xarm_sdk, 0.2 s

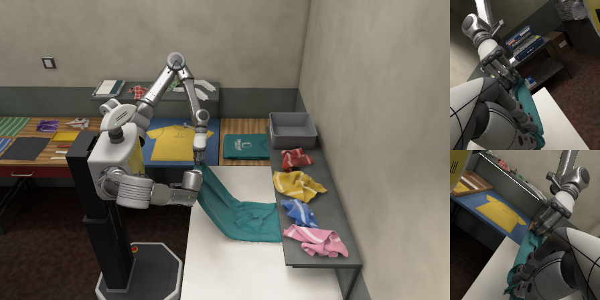R 407 -107 356, 0 18 -98, 0 98 18, 0, tips 17 42 135, 26 54 136, 9 56 137, -11 51 132. L 412 92 356, 0 -17 -98, 0 98 -17, 1, tips 16 -39 135, 27 -55 136, 10 -58 138, -11 -51 132. Base. Camera 568 -1290 1485, -1 80 -61, 100 1 0
right.set_servo_cartesian([406.9, -107.2, 356.1, 169.8, 0.1, 179.8])
right.set_gripper_position(0)
right.move_thumb(17.0, 41.7, 135.1)
right.move_index(25.8, 54.3, 135.8)
right.move_middle(9.1, 56.0, 136.7)
right.move_ring(-11.2, 51.3, 131.7)
left.set_servo_cartesian([411.6, 91.8, 356.4, -170.0, -0.1, -179.8])
left.set_gripper_position(12)
left.move_thumb(16.5, -38.6, 135.1)
left.move_index(26.7, -54.6, 135.8)
left.move_middle(10.2, -58.1, 137.8)
left.move_ring(-11.2, -51.4, 131.7)
base.move(0.0, 0.0, 0.0)

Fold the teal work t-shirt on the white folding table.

right.set_servo_cartesian([406.2, -107.1, 376.4, 169.8, 0.2, 179.8])
right.move_thumb(21.9, 76.9, 118.1)
right.move_index(20.7, 35.8, 127.5)
right.move_middle(6.1, 44.0, 130.0)
right.move_ring(-11.3, 51.2, 131.7)
left.set_servo_cartesian([411.8, 91.7, 377.7, -170.0, 0.0, -179.9])
left.set_gripper_position(0)
left.move_thumb(21.4, -75.0, 118.8)
left.move_index(20.0, -34.7, 126.1)
left.move_middle(5.9, -42.5, 129.8)
left.move_ring(-11.2, -51.1, 131.5)
base.move(-0.2, 0.0, 0.0)
